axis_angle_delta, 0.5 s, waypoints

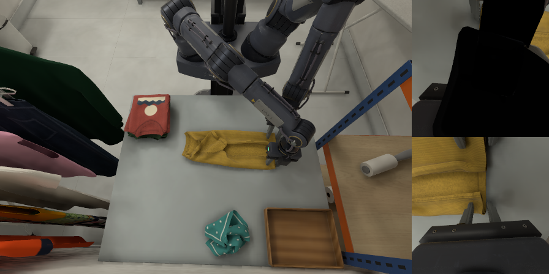R 560 179 16, 10 -11 -99, 6 99 -11, 31. L 443 191 17, 33 -12 -94, -6 -99 11, 31. Base. Camera 829 -65 817, -42 -3 -91, -3 100 -2

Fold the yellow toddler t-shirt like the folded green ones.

right position: 0.0 -0.2 -0.4; rotation: 0.26 -0.90 0.36 0.3; gripper: 2.6
left position: 0.0 -0.2 -0.2; rotation: 0.91 0.39 0.17 0.7; gripper: 2.7
base: 0.0 0.0 0.0
